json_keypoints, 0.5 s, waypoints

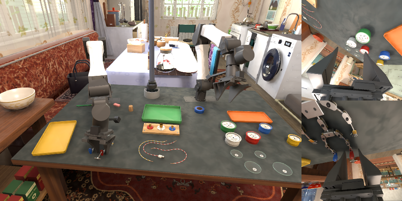R 505 -225 17, 42 -11 -90, 23 97 -1, 36. L 329 309 142, 56 -12 -82, -24 92 -30, 75. Camera 1042 -73 527, -88 6 -47, 6 100 1
{"right": {"points": [454.2, -211.6, 124.7, 498.3, -251.8, 16.9, 511.2, -197.3, 16.4]}, "left": {"points": [261.6, 323.4, 240.1, 317.1, 353.3, 127.5, 340.2, 265.6, 155.6]}}

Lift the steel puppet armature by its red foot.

{"right": {"points": [454.3, -212.0, 124.4, 502.1, -235.7, 16.3, 507.2, -214.4, 16.2]}}
